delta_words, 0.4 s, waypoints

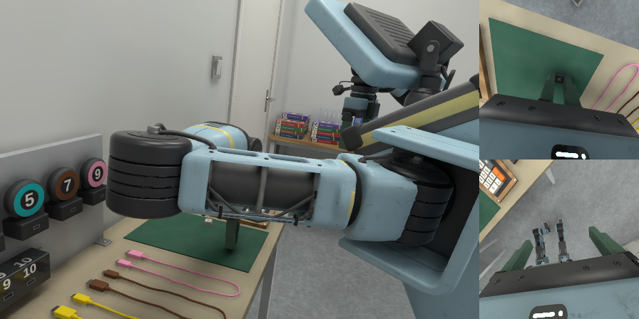R 331 165 887, 0 100 0, 68 0 73, 110. L 20 375 669, 0 100 0, -25 0 -97, 17. Base. Camera 398, 3 27 96, 99 -10 0

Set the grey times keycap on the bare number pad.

R right 0 L right 1 up 30 away 33 ccw 27 close 17
